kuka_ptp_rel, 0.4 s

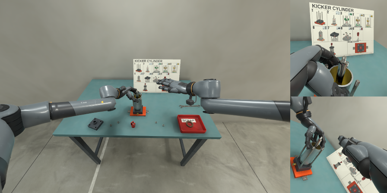R joints 83 88 -102 125 28 -12 67, 579 -136 239, 26 23 -94, 73 59 35, 28, tips 58 103 74, 33 142 96, 6 153 101, -22 144 97. L joints 64 60 -84 98 47 -14 95, 664 56 151, -1 -69 -72, -100 2 -1, 49, tips 17 -15 123, 27 -80 125, 6 -80 124, -14 -43 56. Torso joints 675. Base. Head 0 42. Camera 134 0 637, 74 0 -67, 0 -100 0

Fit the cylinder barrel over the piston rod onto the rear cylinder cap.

R: GRIP(27.9)
L: PTP_REL {A1 -0.75, A2 0.33, A3 0.15, A4 0.06, A5 -0.35, A6 0.42, A7 -0.21}
L: GRIP(33.7)
